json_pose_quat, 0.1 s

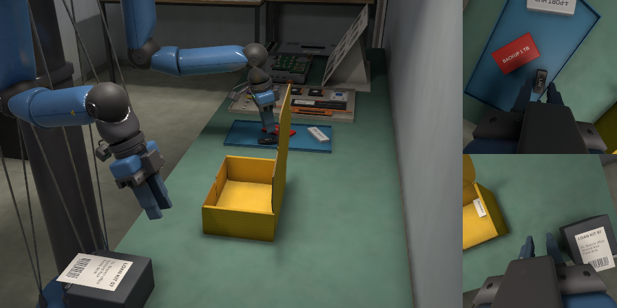R 404 -270 144, 38 0 -92, 0 -100 0, 27. L 416 331 65, 17 12 -98, 59 -81 0, 33. Base. Camera 841 -891 657, -36 80 -47, 92 40 -2
{"right": {"position": [0.404, -0.270, 0.144], "rotation": [0.000, -0.981, 0.000, -0.196], "gripper": 0.027}, "left": {"position": [0.416, 0.331, 0.065], "rotation": [0.032, -0.946, -0.308, -0.098], "gripper": 0.033}, "base": [0.000, 0.000, 0.000]}

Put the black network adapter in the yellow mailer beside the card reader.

{"left": {"position": [0.417, 0.331, 0.061], "rotation": [0.034, -0.945, -0.310, -0.099]}}
